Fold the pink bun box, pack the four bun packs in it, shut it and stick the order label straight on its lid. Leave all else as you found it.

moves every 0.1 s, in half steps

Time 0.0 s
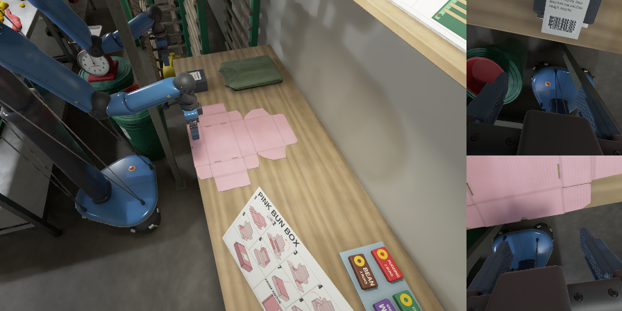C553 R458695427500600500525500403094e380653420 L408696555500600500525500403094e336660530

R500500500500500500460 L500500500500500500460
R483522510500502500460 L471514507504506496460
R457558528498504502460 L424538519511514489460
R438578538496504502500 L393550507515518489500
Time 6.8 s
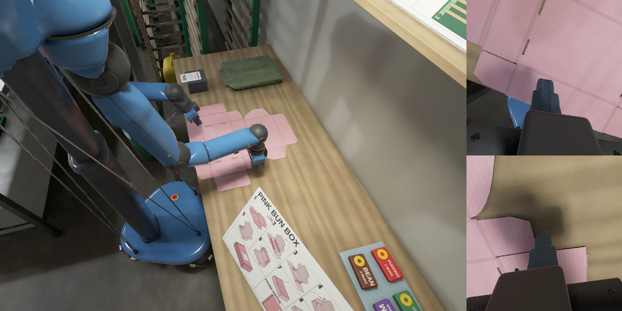C553 R522739406500600500525500403000e453664370 L461722461529594517546502411000e362662464

R503550503 L614544522504508509500
R499530504 L611542527501510511500
R497512503 L605540532498512514500
L601538541495514519500
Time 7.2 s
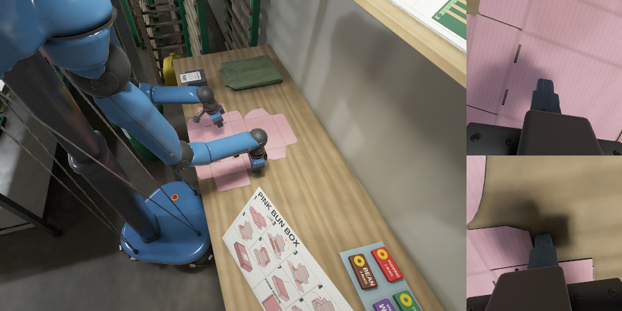C553 R523743406500600500524500403000e454663371 L486731467520597515537506407000e390666459

L599534549492514523500
R498508501 L583528555485514525500
L566522557481514526500
L542524544484512521500
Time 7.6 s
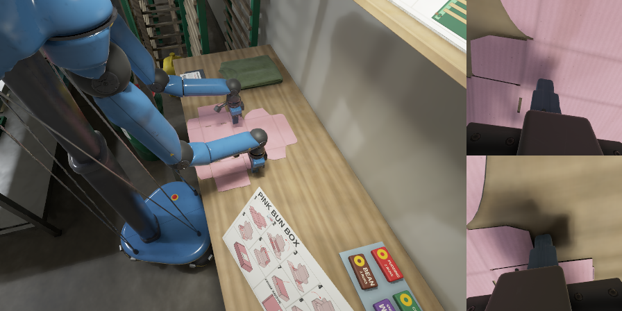C553 R523743406500600500525500403000e454663371 L503738479503600502526501404000e422660464

L519534524491506510500
L502536507
L498526499
R497508503 L501512498
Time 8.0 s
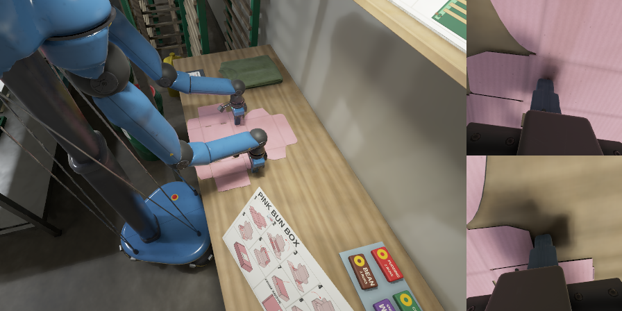C553 R523743406501600500525500403000e455663372 L504743480500600500525500403000e431656467

R497508505
R496508509
R494508515
R495508517
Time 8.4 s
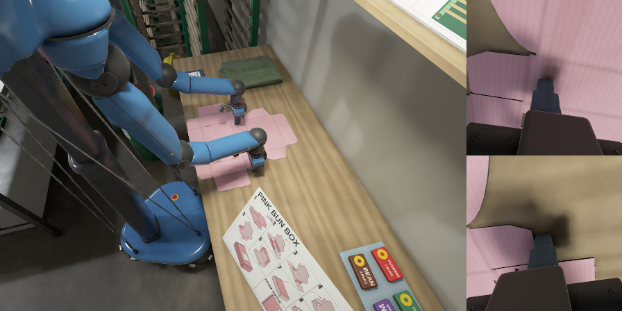C553 R522743408500600500525499403000e455663372 L504743480500600500525500403000e431656467

R496508515
R496506514
R497502512
R497496512 L501512498
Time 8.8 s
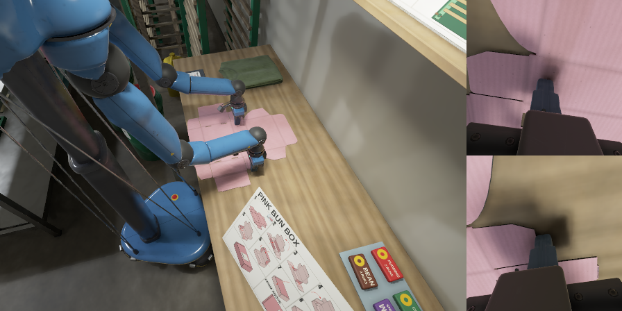C553 R522743408500600499525499403000e455663372 L504743481500600501525501403000e431656467

R496488514
R498478516
R498470516506498502500
R497466520514498504500
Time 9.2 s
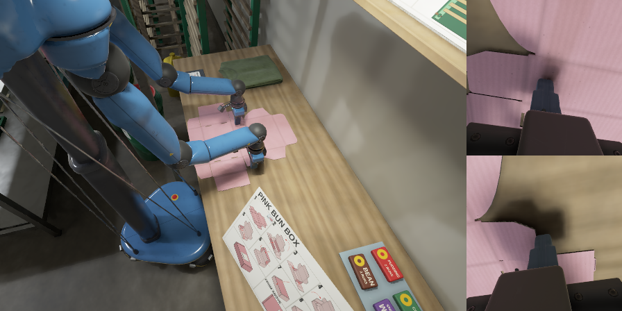C553 R522739409500600500525500403000e454663372 L504743481500600501525501403000e431656467

R495466528523500506500
R493468533531500508500
R491472541531500508500
R488478553519500505500
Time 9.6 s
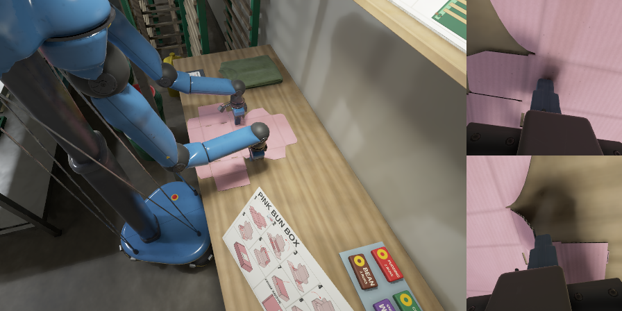C553 R520731416495598520524520405000e452664370 L504743481500600501525501403000e431656467

R486488560500500500500
R486494562482500497500
R486506562467500493500
R487518559469500492500
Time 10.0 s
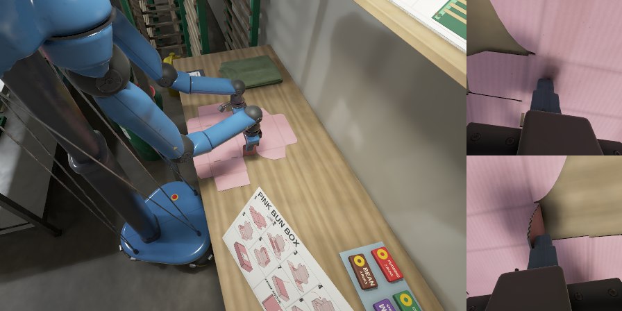C553 R517731430499600503525503403000e455662377 L504743481500600500525500403000e431656467

R488530553
R491540541498500499500
R494544530
R497540520
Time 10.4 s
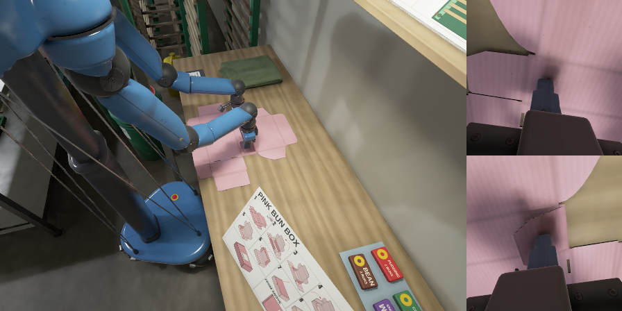C553 R514739438500600500525500403000e459659384 L504743481500600500525500403000e431656467

R499532510
R498510514
R494484530
R490468547
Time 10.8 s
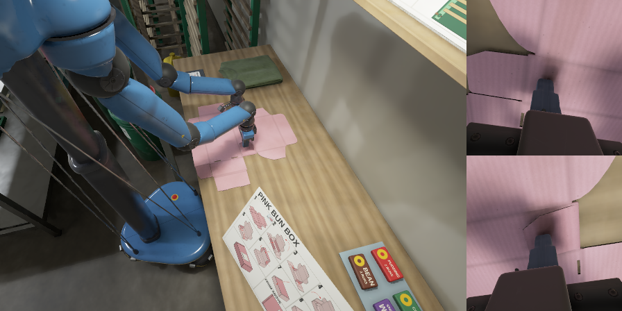C553 R513739442500600500525500403000e460658387 L504743481500600500525500403000e431656467

R491460549
R493474535 L495498503
R499498512 L494470515
R504522491 L488458544
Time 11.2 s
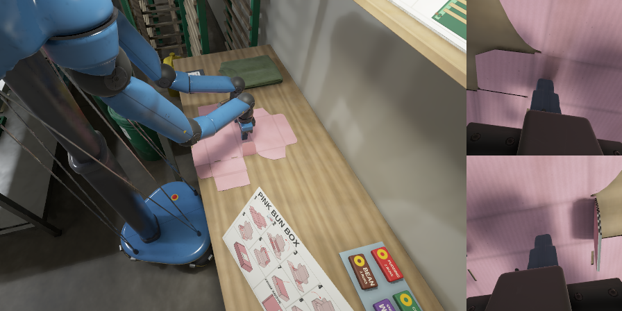C553 R512736448500600500525500403000e460657390 L503739484500600500525500403000e429657467

R506542477 L477476581
R504546476 L470494606
R502534486 L469498616
R502518494 L476500591
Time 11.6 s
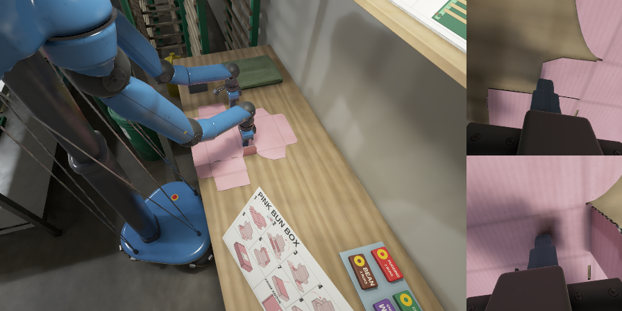C553 R513743444500600500525500403000e462657390 L497737506500600499525499403000e427657474

R501514496 L489502543
hold
hold
hold
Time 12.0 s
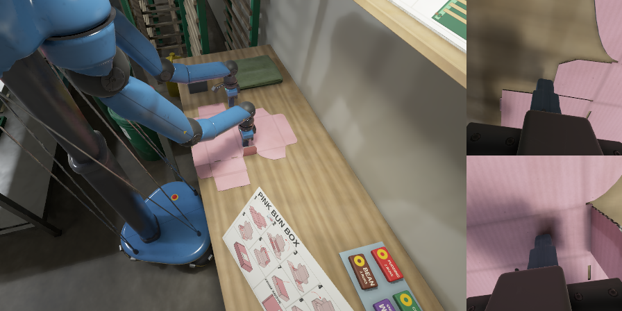C553 R513743444500600501525501403000e462656390 L496737509500600500525500403000e427657477

hold
hold
L504502501
hold
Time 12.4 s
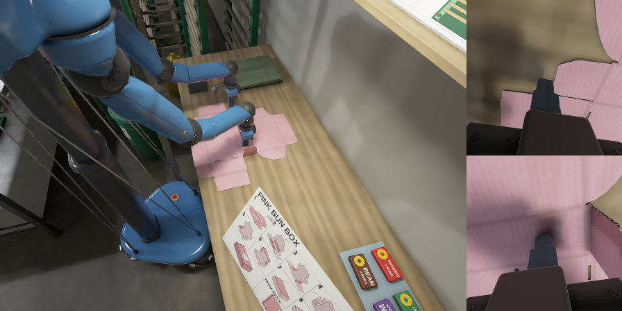C553 R513743444500600500525500403000e462657390 L496737509500600500525500403000e427657476

hold
hold
L504514501
L506528502
L506532500
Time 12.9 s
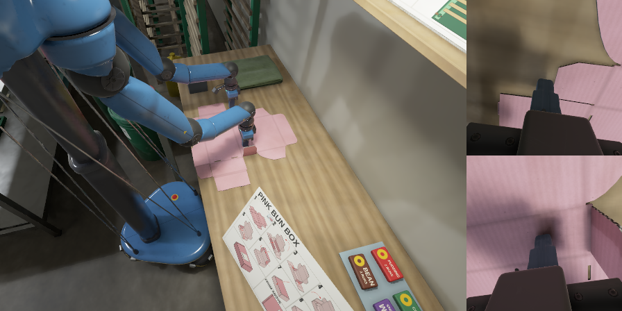C553 R513743444500600501525501403000e462657390 L497740509500600500525500403000e428656477

L504528499500502500500
L504520499
L504510499
L505508497
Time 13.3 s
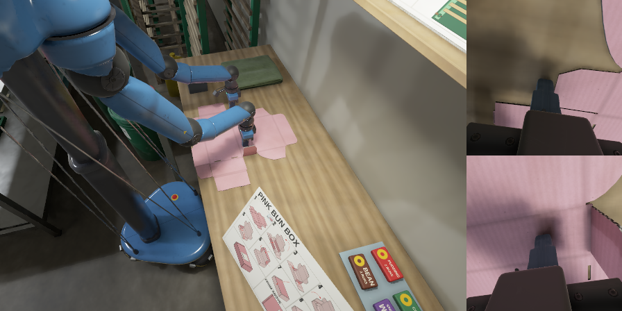C553 R513743444500600501525501403000e462656390 L497744509500600500524500403000e430654478

L505508495
L504508491
L506508487
L506508485
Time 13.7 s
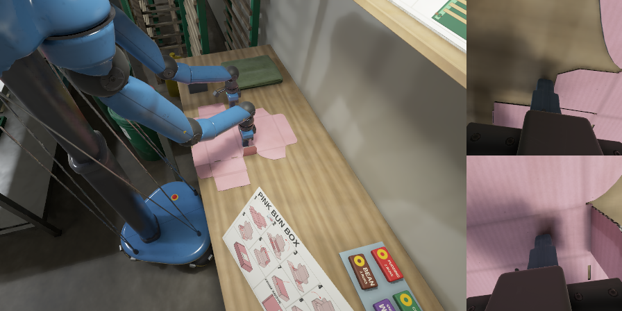C553 R513743444500600500525500403000e462657390 L497744508500600500524500403000e430655478

L507506483
L506504487
L505500489
L503492488
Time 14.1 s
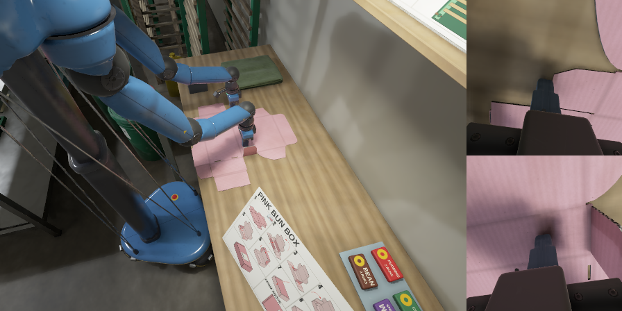C553 R513743444500600500525500403000e462657390 L498743507500600501524501403000e430655477

L504482486
L505476483496500501500
L505472481492500500500
L506470477481500495500
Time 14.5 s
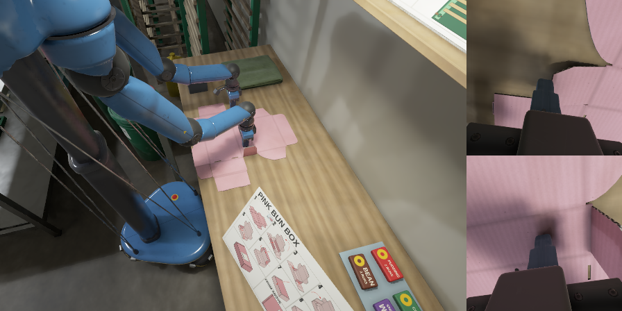C553 R513743444500600500525500403000e462657390 L498739506500600500524500403000e428656476

L508470471471500492500
L510474463469500494500
L512476456472500495500
L515484442488500499500
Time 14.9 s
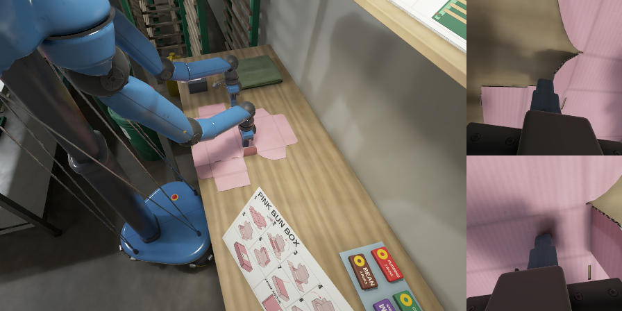C553 R513743444500600500525500403000e462656390 L499730500505598481524480405000e427656477

L518496432507500504500
L518514430525500507500
L520516439535500507500
L517526444523500506500
